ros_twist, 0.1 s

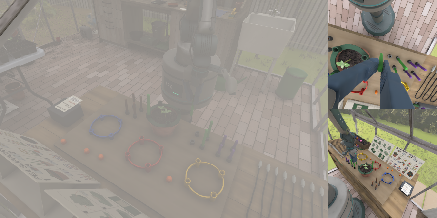R 305 244 1020, 0 1 -100, -22 98 1, 10. Base. Camera 885 570 1533, -57 -49 -66, -68 73 4

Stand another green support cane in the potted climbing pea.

twist: {linear: {x: 0.024, y: -0.183, z: 0.113}, angular: {x: 0.00, y: 0.00, z: 0.00}}
gripper: {position: 0.000}
cmd_vel: {linear: {x: 0.000, y: 0.000}, angular: {z: 0.00}}
